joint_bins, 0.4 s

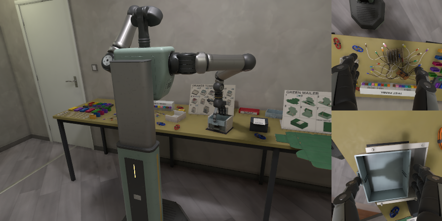R joints 89 61 -112 106 -65 -11 149, 484 -363 107, 8 -3 -100, 96 -28 9, 119, tips 0 -69 145, 23 68 146, 0 68 147, -23 68 147. L joints 153 -17 146 132 32 28 81, 403 328 336, 0 1 -100, 0 100 1, 126, tips 0 76 145, 23 -74 147, 0 -74 147, -23 -74 147. Torso joints 830. Base. Camera -979 -531 659, 88 36 -32, 36 -93 -4

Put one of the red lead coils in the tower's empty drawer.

128 129 130 128 134 115 125 242 128 128 128 128 128 128 128 128 128 128 128 128 127 128 128 127 128 128 129 255 128 128 128 128 128 128 128 128 128 128 128 128 128 128 128 128
